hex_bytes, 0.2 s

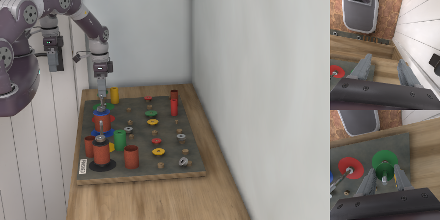R -254 714 1863, 0 100 0, -10 0 100, 45. L -448 635 1952, 0 100 1, -10 -1 99, 66. Base. Camera 798, -1 39 92, 100 2 0

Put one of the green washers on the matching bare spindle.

7FE7F89298008008009488008008008008008004D5800800800
